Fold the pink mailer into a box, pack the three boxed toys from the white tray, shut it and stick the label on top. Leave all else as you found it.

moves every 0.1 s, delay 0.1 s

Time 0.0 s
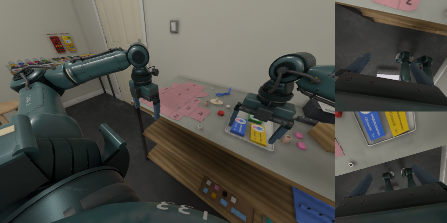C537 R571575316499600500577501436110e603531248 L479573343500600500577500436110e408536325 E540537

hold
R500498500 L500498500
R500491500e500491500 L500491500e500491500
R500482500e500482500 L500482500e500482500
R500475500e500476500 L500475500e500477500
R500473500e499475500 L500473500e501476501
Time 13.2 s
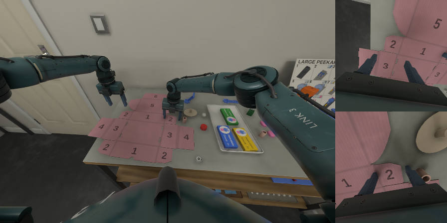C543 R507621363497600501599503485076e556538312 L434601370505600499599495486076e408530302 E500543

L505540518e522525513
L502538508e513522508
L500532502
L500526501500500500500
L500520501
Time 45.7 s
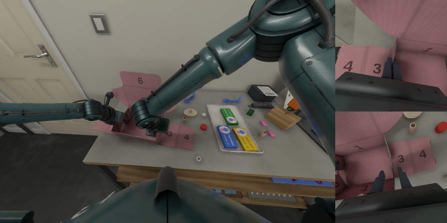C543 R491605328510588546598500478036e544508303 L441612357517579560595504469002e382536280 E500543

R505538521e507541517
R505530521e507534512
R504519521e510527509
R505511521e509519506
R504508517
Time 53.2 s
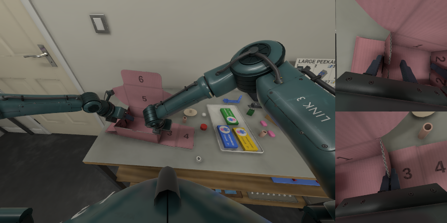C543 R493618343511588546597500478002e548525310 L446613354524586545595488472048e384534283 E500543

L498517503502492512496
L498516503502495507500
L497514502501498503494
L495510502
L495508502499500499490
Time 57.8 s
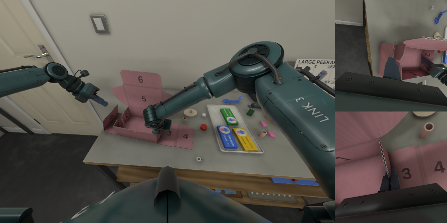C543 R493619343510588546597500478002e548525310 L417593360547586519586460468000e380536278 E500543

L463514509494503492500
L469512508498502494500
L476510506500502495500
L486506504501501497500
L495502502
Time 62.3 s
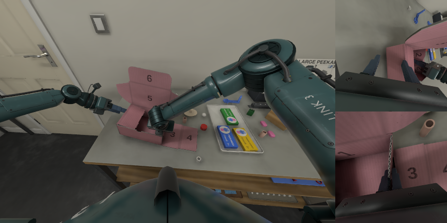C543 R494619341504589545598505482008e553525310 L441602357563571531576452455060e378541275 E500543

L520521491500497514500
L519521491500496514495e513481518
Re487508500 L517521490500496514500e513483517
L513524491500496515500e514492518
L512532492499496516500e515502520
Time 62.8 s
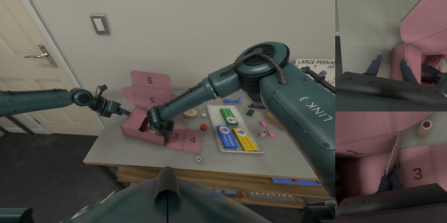C543 R495620342508589545598501480009e552527311 L442605358539581544591475466052e381533279 E500543

L512538493499495517496e517509523
L514542493498495517500
L512536495499496514500
L511527495500498509500
L509522494499500504494
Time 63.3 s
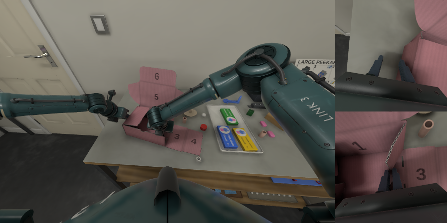C543 R495620342507589545598502481009e552526311 L442615358513586550597498478044e386535286 E500543

L507519495
L501516497500500504492
R496503506501504497500 L499512498
L496508499501500505490
L494505500
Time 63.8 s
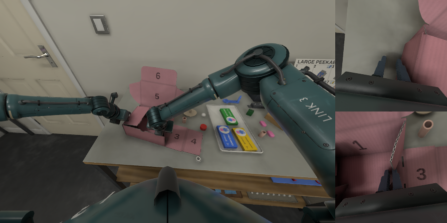C543 R494620342506589545598503481009e551527311 L443617357515587547597496477024e386536286 E500543

L494504500502499504489
hold
hold
hold
hold
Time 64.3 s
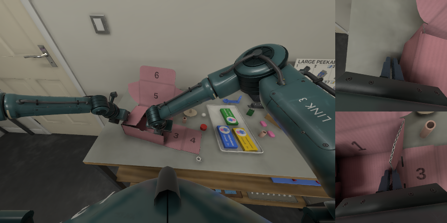C543 R493619342507589545598503481008e551527310 L442616357513587548597498477007e386535286 E500543

L498511500
L498517500
L498520499
L497523499
L496523499
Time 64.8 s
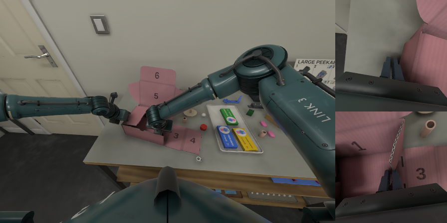C543 R493620343507589544598503480008e551527311 L443617358515587547597496477007e386536286 E500543

hold
hold
hold
R500501503502503496516 L494518500
R500499503 L494514500
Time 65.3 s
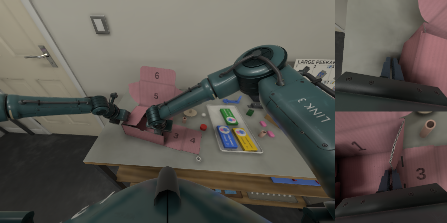C543 R493620343507589544598503480009e551527311 L443618358516587546597495477007e386536287 E500543

L494511500
R502496502 L495508500
R499480493
R496462484502501499514
R497453480500500500500e505465491
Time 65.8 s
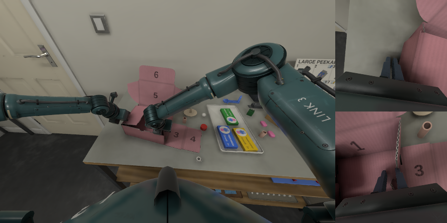C543 R493614340510589545598500478028e551522309 L443617357514587546597497477007e386536286 E500543

R501457485498500500500e512469491 Le501501503
R513469504492500502500e528485496 L495510500
R525482523486501504500e541499500
R531492532483501506500
R528498531484500505500
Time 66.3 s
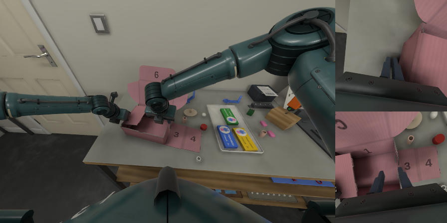C543 R500597341507594533597501477038e565515307 L443617357513587547597497477007e387535286 E500543

R519512521490500503500
R508525510
R502529502
R500524501
R500514500500500500500
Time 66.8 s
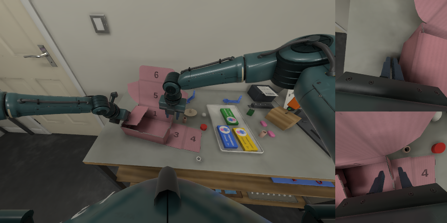C543 R507605348503598521597502477038e569524309 L443617357513587547597497477007e387535286 E500543

hold
hold
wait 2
R499500503500498500500 L495508500
R499500505500496500462 L495506500
hold
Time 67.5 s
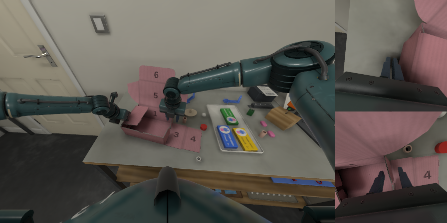C543 R507607349503598521598502479037e569525309 L443616357513587547597498477007e387535286 E500543

L496506500
hold
hold
hold
R500501501500500500500
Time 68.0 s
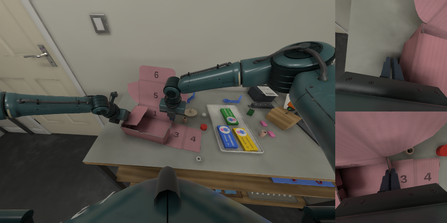C543 R506607349502598521598502480002e570525309 L443616357512587548597498478007e387535286 E500543

hold
R500501501501500500500
R499502498505500499500e496493499
R498504496510500497500
R498505495513500496500 L496508500
R498505495513500496500 L497509500
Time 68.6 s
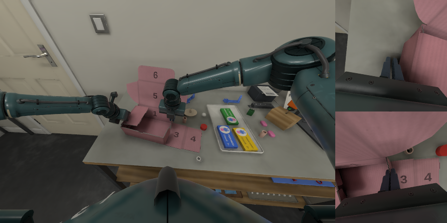C543 R506608348505595530598501480002e567522309 L443616357512587548597499478007e387535286 E500543

R498505495512500497500 L498510500
R498504495510500497500 L498511499
R499503497506500498500 L497511500
L497511500
hold
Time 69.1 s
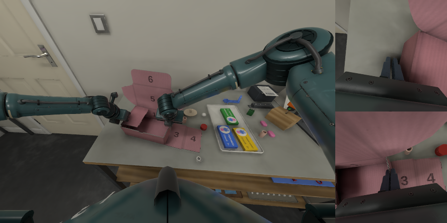C543 R505609346510588547598499480002e563520309 L443617357513587547597498477007e387535286 E500543

hold
hold
R500501500500500501531
hold
hold
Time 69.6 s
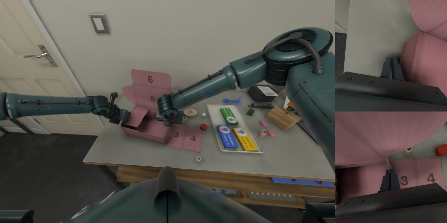C543 R505609346509588547598500481011e563520309 L443617357513587547597498477007e387535286 E500543

hold
hold
L496510500
R499503498
R496511488500504499500e489504502
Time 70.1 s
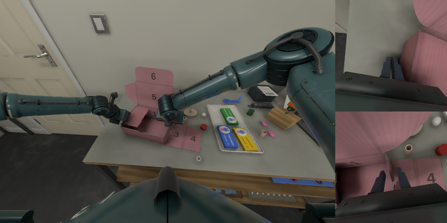C543 R505609346509588547598500481033e563520309 L443617357513587547597498477007e387535286 E500543

R493518479499507499500e482508503
R493520482499507500500e485511503
R497519492500505500500e489510502
R501515502e495510502
R502510507500500500467e500507501
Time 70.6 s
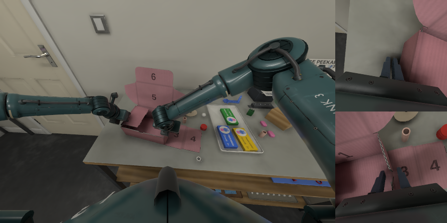C543 R503618339514588545596500472033e557525310 L443617357513587547597498477007e387535286 E500543

R500507507
R497505504
hold
hold
hold
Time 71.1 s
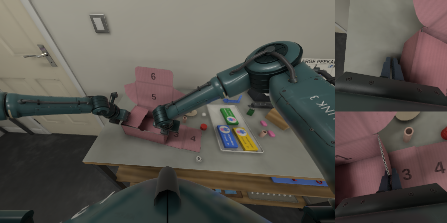C543 R503618341513588545596500472003e557525310 L443617357513587547597498477007e387535286 E500543

hold
hold
R500504500501500499514
hold
hold
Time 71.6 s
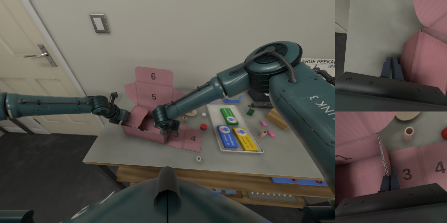C543 R503618341513588545596500472008e557526310 L443617357513587547597498477007e387535286 E500543

hold
R500502499
R500497499
R500492500501500499484
R500492502
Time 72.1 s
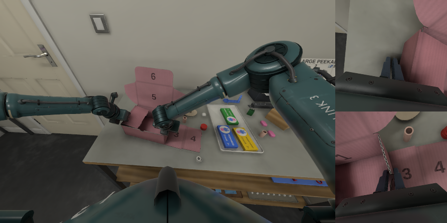C543 R503618341514588545596500472016e557525310 L443617357513587547597498477007e387535286 E500543

R500497501500500500500
hold
hold
R500504501
R500508501
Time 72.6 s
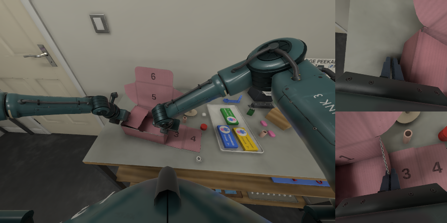C543 R503616341514588545596500472002e557524310 L443617357513587547597498477007e387535286 E500543

R500511501
R501514500
R501514500
hold
hold
R501514500500500500507
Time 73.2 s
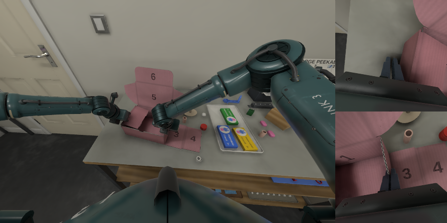C543 R502616342513588545596500472002e557525311 L443617357512587548597499477007e387535287 E500543

hold
R501512501500500500507
hold
hold
hold
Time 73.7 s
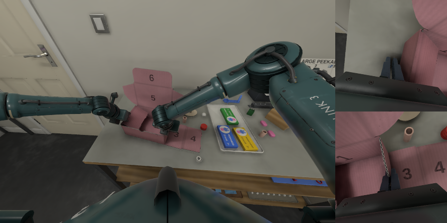C543 R503618341513588545596500472003e557526311 L443617357512587548597499477007e387535287 E500543

hold
R501506501500500499490 L497501500
L497495500501501501506
L498494502498503496500
L500496504494506490505
L501499505493507486500
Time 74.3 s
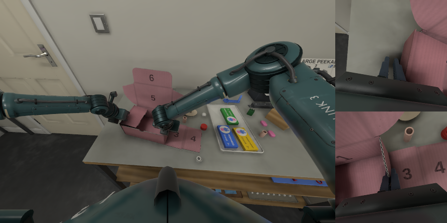C543 R503618341513588545596500472003e557526310 L442615357517588545596495474016e386534285 E500543

L501499504492507486504
L501498504492507486500e497509497
R501506501500501500500 L501498504492508486505e499513500
L501498504492508486500e501517501
L502498503492508486505e503518503
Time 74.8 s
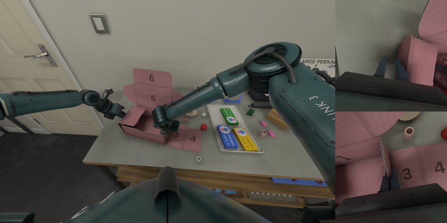C543 R503619341513588545596500472002e557526310 L442615359544585528587466465026e384541284 E500543

L502498503492508485500
L502497503492508485505
L502496503492508486500
L501496503492508486505
L501496504492508486500
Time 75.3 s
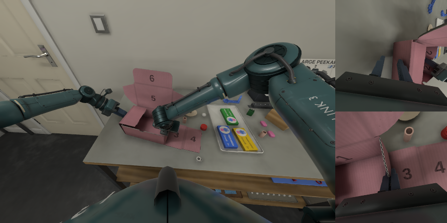C543 R503619341513588545596500471002e557526310 L443613360567573507570440460039e389550288 E500543

L501496503492507487500
L502495501495504492500e512514508
L503493499498502497500e502507500
L502488499e497501498
L500485501500500500500
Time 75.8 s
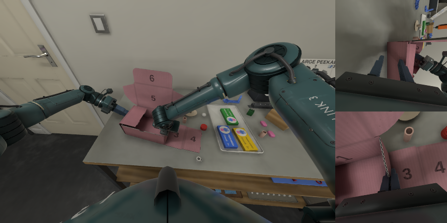C543 R503618341513588545596500471002e557526310 L444610360578562495556427461040e394555291 E500543

L499485501
L500488500
L500493500
L500498501
hold
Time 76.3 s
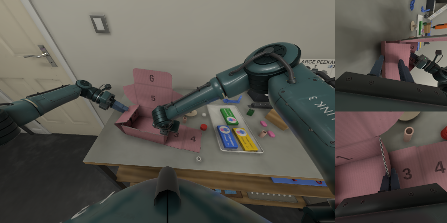C543 R503618341513588545596500471002e557526310 L444604360578562495556427461040e393553291 E500543

hold
L505502496504499501524
L511501492509498503500
L515498490511498504500
L516494492511497504500
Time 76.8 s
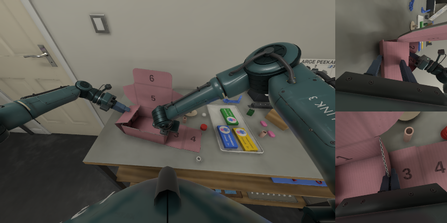C543 R503618341514588545596500471002e557526311 L448603358576565503560433455059e387552286 E500543

L516495493511497504500
L515497494511496505500
L514500495509496505500
L513503496507495506500
L508508499505494510500e499486501
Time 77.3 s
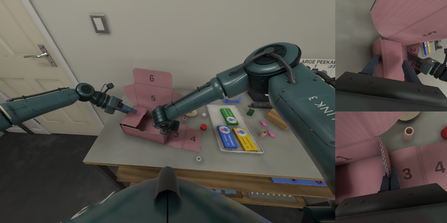C543 R503618341514588545596500471002e557526310 L455602355568570521569449449064e382549280 E500543

L503513501504493513494e502484505
L501516503504492515500e505486508
L501517502504491515494
L501515502504491515500
L499516502504491515497
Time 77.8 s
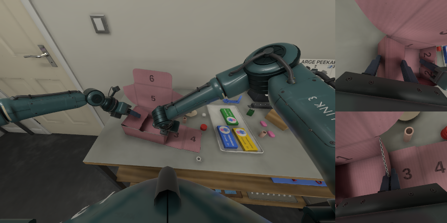C543 R503619341514588545596500471002e557526311 L456609356544582536586473457055e384542284 E500543

L499515503504491515500
L498516504504491514496
L498516504504492513500
L498518503503493512496
L498515502502495508500
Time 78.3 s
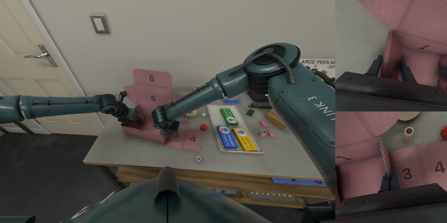C543 R503619341514588545596500471002e557526311 L456617357517586547595498470044e391541290 E500543

L497512502501498503494
L496510502
L495509502499500500490
L493506503499500499490
L495503502500501499490
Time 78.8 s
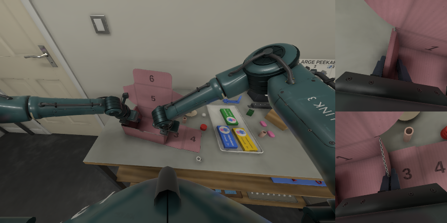C543 R503619341514588545596500471002e557526311 L454618358513587547596501472030e391542291 E500543

L494501503501500499490e497497498
L494499503501500500490
L494498503
hold
hold
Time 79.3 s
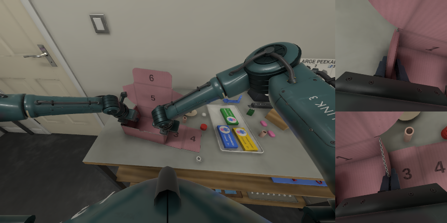C543 R502618341513588545596500471002e557526310 L453617357514587547596499472023e391540291 E500543

L497500503502501501490
L497500503502501500490
L498501503502501500490
L498505502502501501490
L499510502
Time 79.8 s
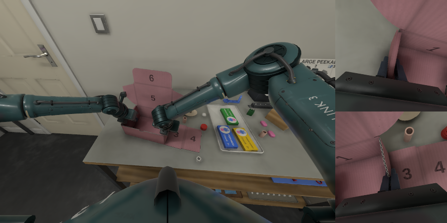C543 R503618341514588545596500471002e557526311 L452617358514587547596499472016e391540290 E500543

L499515501
R501506500 L499519501
L499520501502501501493
hold
hold
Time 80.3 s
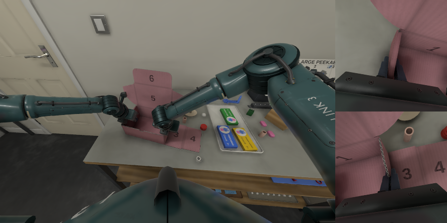C543 R503619342514588545596500471002e557527311 L452617359514587547596500472015e391540291 E500543

L499509501501500500510
L499501501
L500499501
L501499502502501500483
hold
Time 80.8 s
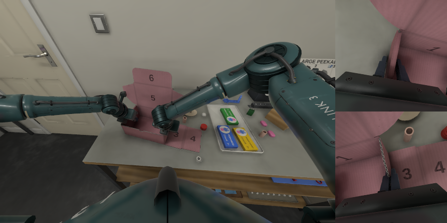C543 R503618341514588545596500471002e557526310 L452616358514587547596500472022e390540290 E500543

hold
hold
L501503501
L501507500
L501513500
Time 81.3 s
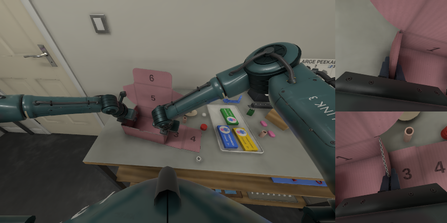C543 R503618341514588545596500471002e557526311 L452616358514587548596500472011e390540290 E500543

L501517500
L501521500
L501521500
hold
L501521499
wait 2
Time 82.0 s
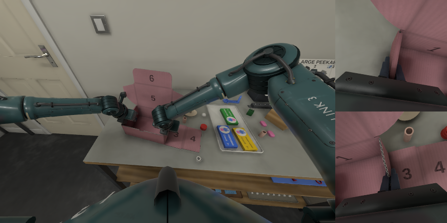C543 R503618342514588545596500471002e557526311 L452617359514586549596501472011e390541291 E500543

L501510500499500500515
L501501500e500496501
L502500500
L502500501501500500487
hold
hold
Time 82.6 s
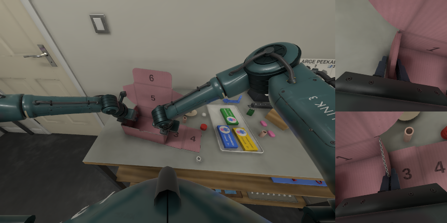C543 R503618341514588545596500471002e557526310 L452616358514587548596501472022e390540290 E500543

hold
hold
hold
L502503500
L502507500
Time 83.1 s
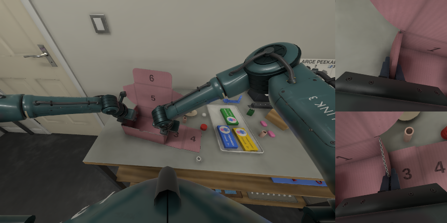C543 R503618341514588545596500471002e557526310 L452616358513587548596501472010e390540290 E500543

L502513500
L502517500
L502521499
L502521499
hold
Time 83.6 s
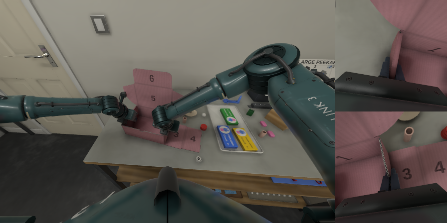C543 R503619342514588545596500471002e557527311 L452617359513586549596501472010e390541291 E500543

hold
L501507499499500499505
L501495499
L502492499
L501494501501500500500
hold
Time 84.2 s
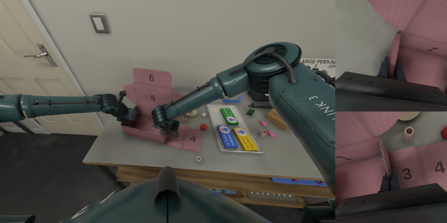C543 R503618341513588545596500471002e557526310 L452615358514587548596500472015e390540290 E500543

R502506500500500499500
L500500500500500500485
hold
R501506500
hold
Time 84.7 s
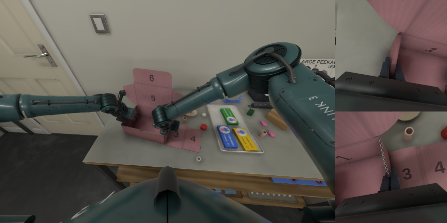C543 R503618341513588545596500471002e557526310 L452615358513587548596501472009e390540289 E500543

hold
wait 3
L502504500
L502508500500500499507
L502513500e503503503
L502517500
